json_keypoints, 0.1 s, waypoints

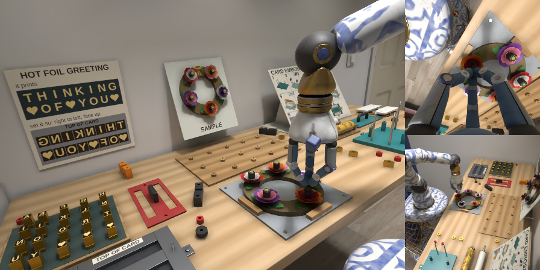R 322 64 80, 0 0 -100, 99 10 0, 0, tips 0 -7 147, 7 4 147, -6 4 148. Base. Camera 54 457 344, 83 -45 -32, -50 -86 -9
{"arm": {"points": [322.2, 64.3, 199.6, 312.4, 63.0, 79.6, 332.3, 65.1, 79.6], "thumb": [0.0, -6.9, 147.4], "index": [7.1, 4.1, 147.1], "middle": [-5.8, 3.8, 147.7]}, "base": [0.0, 0.0, 0.000]}

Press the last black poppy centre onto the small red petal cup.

{"arm": {"points": [322.9, 64.0, 189.6, 312.4, 63.0, 69.7, 332.3, 65.1, 69.6], "thumb": [0.0, -1.5, 144.9], "index": [1.3, 1.2, 144.2], "middle": [0.6, -0.9, 144.0]}, "base": [0.1, 0.0, 0.000]}
